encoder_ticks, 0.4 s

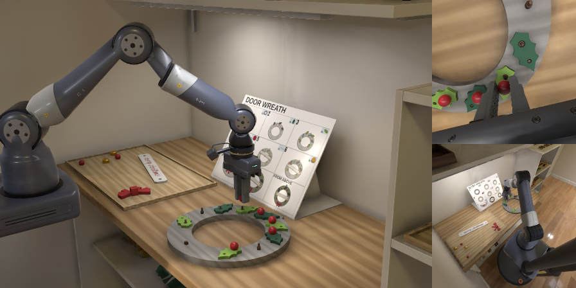R joints 30 61 62 0 57 -32, 552 -288 867, 0 0 -100, -4 100 0, 19. Torso joints 538. Base. Camera -244 -1414 1460, 51 80 -30, 84 -54 -3
2393,2738,2754,2046,2701,1679,19,538,0,0,2048

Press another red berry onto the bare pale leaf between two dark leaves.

2392,2737,2758,2046,2697,1680,10,538,0,0,2048
